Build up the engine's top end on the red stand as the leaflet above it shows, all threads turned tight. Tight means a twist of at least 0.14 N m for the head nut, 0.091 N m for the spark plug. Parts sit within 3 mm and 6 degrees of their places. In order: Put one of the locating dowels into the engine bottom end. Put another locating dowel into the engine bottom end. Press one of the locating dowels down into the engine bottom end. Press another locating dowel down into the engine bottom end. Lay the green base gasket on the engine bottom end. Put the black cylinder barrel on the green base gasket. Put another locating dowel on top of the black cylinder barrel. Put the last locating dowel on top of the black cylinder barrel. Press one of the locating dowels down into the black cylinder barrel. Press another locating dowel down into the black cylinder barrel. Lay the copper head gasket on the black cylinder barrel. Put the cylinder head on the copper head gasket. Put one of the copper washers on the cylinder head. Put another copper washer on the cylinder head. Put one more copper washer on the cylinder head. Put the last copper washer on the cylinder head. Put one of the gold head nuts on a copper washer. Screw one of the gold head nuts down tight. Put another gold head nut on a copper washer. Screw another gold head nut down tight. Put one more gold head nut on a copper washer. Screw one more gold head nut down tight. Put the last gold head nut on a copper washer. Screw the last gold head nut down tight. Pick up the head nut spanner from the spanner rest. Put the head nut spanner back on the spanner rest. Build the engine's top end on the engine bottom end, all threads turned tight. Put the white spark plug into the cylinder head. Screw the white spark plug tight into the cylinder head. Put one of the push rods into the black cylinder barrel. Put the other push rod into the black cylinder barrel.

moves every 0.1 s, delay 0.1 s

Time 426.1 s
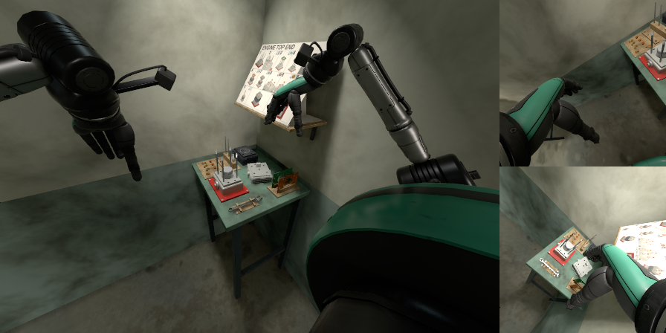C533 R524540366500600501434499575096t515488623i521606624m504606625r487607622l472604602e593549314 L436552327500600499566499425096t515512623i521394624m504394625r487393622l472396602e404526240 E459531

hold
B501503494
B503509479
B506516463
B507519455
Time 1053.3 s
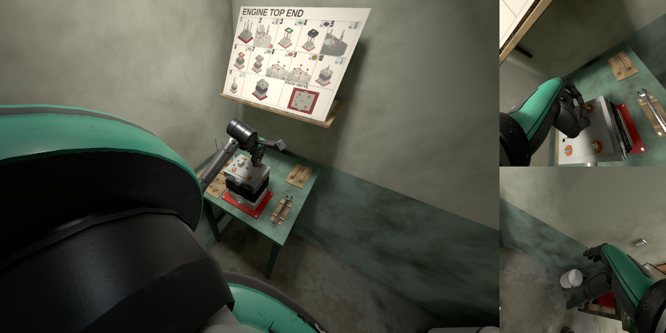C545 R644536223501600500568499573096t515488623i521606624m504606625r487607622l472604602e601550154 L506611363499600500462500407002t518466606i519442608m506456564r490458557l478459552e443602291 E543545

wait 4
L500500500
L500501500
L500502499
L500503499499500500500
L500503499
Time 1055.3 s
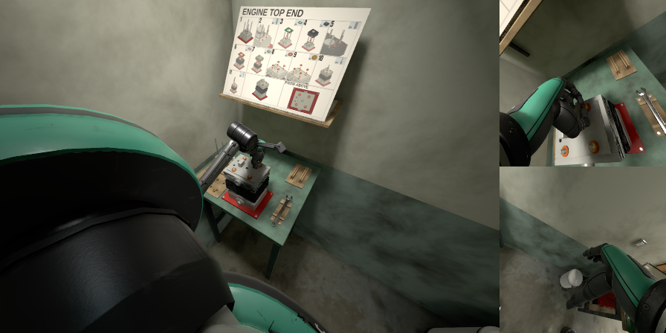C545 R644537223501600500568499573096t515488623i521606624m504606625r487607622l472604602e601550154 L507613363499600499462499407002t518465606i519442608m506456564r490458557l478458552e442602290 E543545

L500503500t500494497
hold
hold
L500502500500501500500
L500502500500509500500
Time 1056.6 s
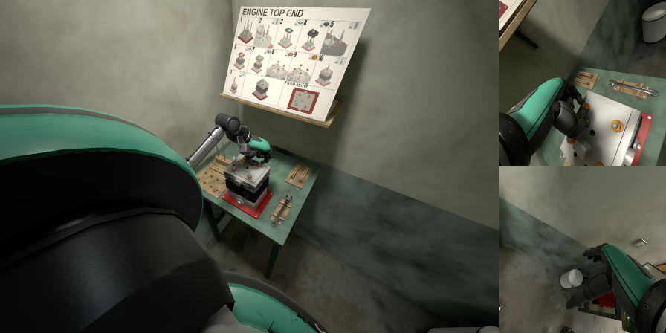C545 R644537223501600500568499573096t515488623i521606624m504606625r487607622l472604602e601550154 L507614363498600500404499474002t518466606i518442607m506455563r490457556l478458551e432593302 E543545

L501500500499546499500e514484531
L501500500500539500500
L500500500500529500500
L500500500500516500500
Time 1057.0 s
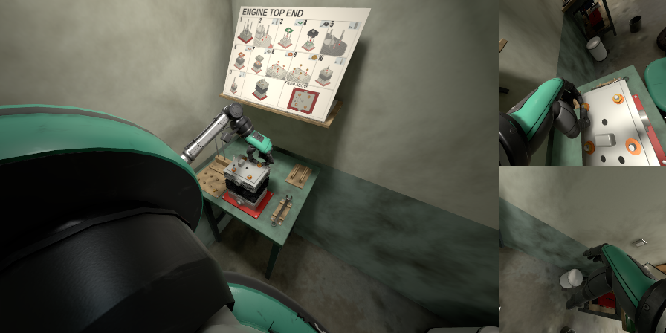C545 R644537223501600500568499573096t515488623i521606624m504606625r487607622l472604602e601550154 L508614363499600500406499535002t518466606i518442607m506455563r490457556l478458551e436587314 E543545

Lt500495498i501505498
Lt500498499i500502499
Lt500501500i500499500
Lt500502500i500499500
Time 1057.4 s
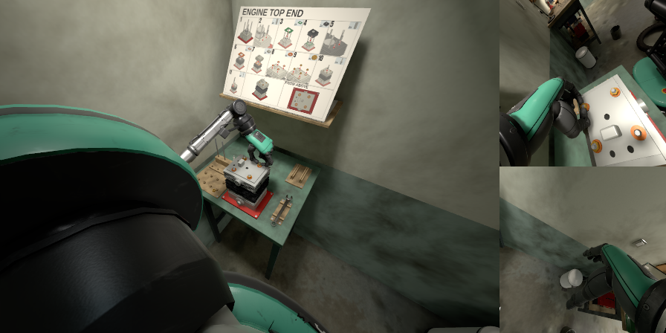C545 R644537223501600500568499573096t515488623i521606624m504606625r487607622l472604602e601550154 L508614363499600500412499548002t518466606i518442608m506455563r490457556l478458551e438585317 E543545

Lt500503500i500498500
Lt500503501i500498500
Lt500503500i500496500
Li499496500m500501503r500501502l500500501
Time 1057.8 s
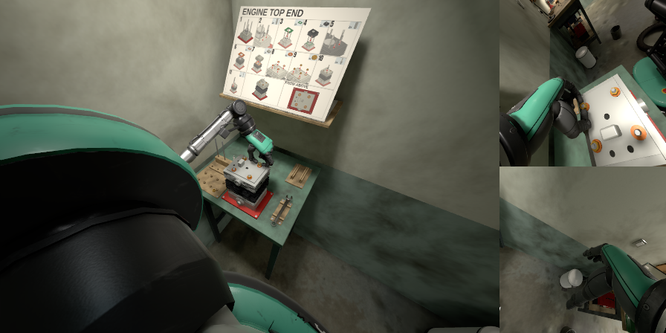C545 R644537223501600500568499573096t515488623i521606624m504606625r487607622l472604602e601550154 L508614363499600500412499548007t518469607i518439608m506455563r490457556l478458551e438585317 E543545

Lm500502506r500500504l500500503
Lm500502507r500501504l500501504
Lm500500506r500501503l501503504
Lm500500505r500503504l501502504
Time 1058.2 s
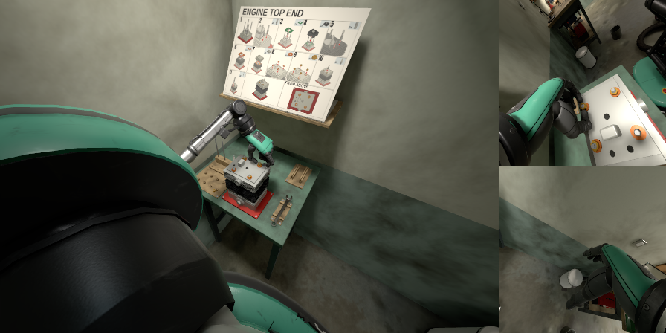C545 R644537223501600500568499573096t515488623i521606624m504606625r487607622l472604602e601550154 L508614363499600500412499548009t518471606i518436608m506457570r490458560l478459555e438585317 E543545

Lr500502504
hold
Lr500500502l500500502
Lr500500502
hold
L500500500500498500500
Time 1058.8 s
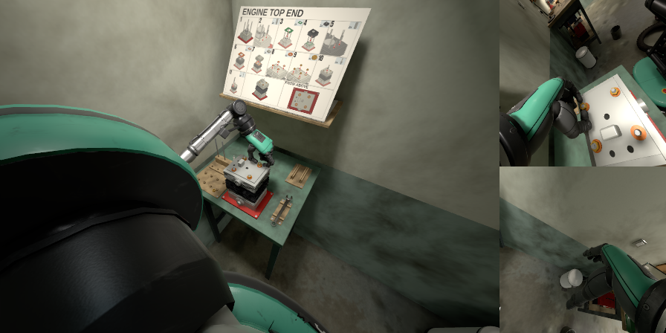C545 R644537223501600500568499573096t515488623i521606624m504606625r487607622l472604602e601550154 L508614363499600500412499548009t518471606i518435608m506457574r490460565l478461559e438585317 E543545

L499500500500489500500l501500500
L499500500500477500500
L498500500500462500500
L498499500500450500500e484518465
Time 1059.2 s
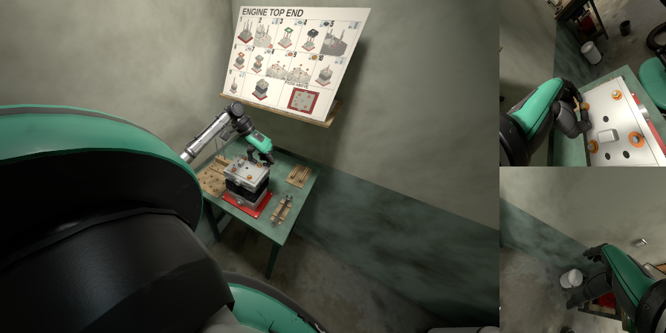C545 R644537223501600500568499573096t515488623i521606624m504606625r487607622l472604602e601550154 L508614363499600500406499534009t518471606i518435608m506457574r490460566l479461560e435587314 E543545

L498499499500444500500
L499499499501443500500e498520463
L499500499501444500500
L499499500501443500500
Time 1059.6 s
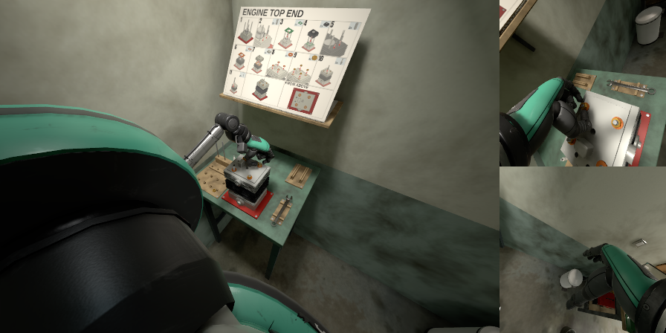C545 R644537223501600500568499573096t515488623i521606624m504606625r487607622l472604602e601550154 L507614363499600499408498461009t518471606i518435608m506457574r490460566l479461560e431594300 E543545

L499500499500443500500
L500499499500445500500
L500499499500454501500
L501499499500466501500t500497500i501503500
